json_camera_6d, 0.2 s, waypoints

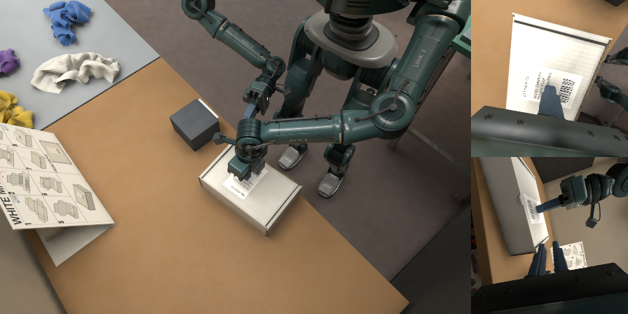R 27 -93 1054, -44 86 -27, -16 -37 -92, 14. L 31 50 1009, -1 49 87, 63 -67 39, 0. Base. Camera 1001, -7 -48 -88
{"right": {"position": [0.027, -0.093, 1.054], "rotation": [0.884, 0.360, -0.299, -0.160, -0.368, -0.916], "gripper": 0.014}, "left": {"position": [0.031, 0.050, 1.009], "rotation": [-0.773, -0.557, 0.303, 0.634, -0.669, 0.388], "gripper": 0.000}, "base": [0.000, 0.000, 0.000]}

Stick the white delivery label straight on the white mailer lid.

{"right": {"position": [0.027, -0.093, 1.054], "rotation": [0.883, 0.361, -0.299, -0.160, -0.368, -0.916], "gripper": 0.014}, "left": {"position": [0.049, 0.031, 1.021], "rotation": [-0.774, -0.557, 0.302, 0.633, -0.670, 0.387], "gripper": 0.000}, "base": [0.000, 0.000, 0.000]}
